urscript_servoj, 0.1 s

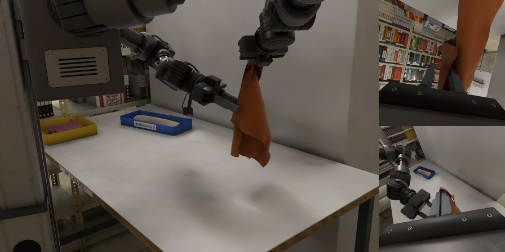R joints 100 40 -114 119 -7 0 -92, 506 -22 385, 19 88 -44, 98 -21 1, 2. L joints 60 33 -103 128 17 -49 57, 464 -15 258, 59 -71 -37, 77 64 0, 32. Torso joints 857. Base. Camera 22 -938 514, 29 91 -29, 95 -32 -4
servoj([1.7519, 0.6973, -1.9873, 2.0786, -0.1222, 0.0016, -1.6016]) # right
rq_move(251) # right
servoj([1.0477, 0.5721, -1.7990, 2.2329, 0.2998, -0.8477, 0.9928]) # left
rq_move(181) # left
set_torso([0.857])
set_base([0.000, 0.000, 0.0000])

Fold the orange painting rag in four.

servoj([1.7517, 0.6973, -1.9872, 2.0781, -0.1221, 0.0030, -1.6022]) # right
rq_move(255) # right
servoj([1.0631, 0.6067, -1.8221, 2.2007, 0.2500, -0.7240, 1.0204]) # left
set_base([0.000, 0.000, -0.0002])
